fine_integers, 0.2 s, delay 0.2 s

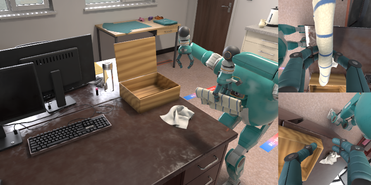R 225 -363 218, 0 21 -98, -47 86 18, 39, tips 0 -29 145, 12 28 146, -12 28 147. L 412 74 248, 1 0 -100, 100 0 1, 23, tips 0 22 145, 12 -19 147, -12 -16 147. Base. Camera 1256 600 810, -48 -72 -51, -83 55 1
22519,-36326,21848,-7421,29819,3140,3942,0,-2881,14505,1152,2770,14642,-1151,2773,14665,41241,7436,24839,22155,22168,78,2283,0,2226,14534,1151,-1893,14663,-1152,-1641,14653,0,0,0

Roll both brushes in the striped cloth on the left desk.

22516,-36363,21831,-7392,29817,3177,3930,0,-2872,14508,1151,2754,14645,-1152,2750,14589,41226,7294,24854,22147,22171,71,783,0,145,13697,1152,-171,14039,-1151,-40,14015,1,98,0
